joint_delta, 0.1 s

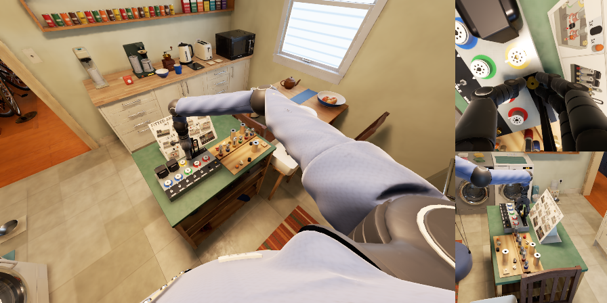R joints 79 14 -98 75 -76 -8 154, 835 41 928, -1 1 -100, 100 -4 -1, 16, tips 0 -21 176, 15 18 177, -15 19 179. Torso joints 902. Base. Head -17 49. Camera 149 -11 1718, 62 -20 -76, -29 -96 1

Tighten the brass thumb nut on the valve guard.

R523498463511523522316508t500497500i500505500m500505500 T499 B500500500
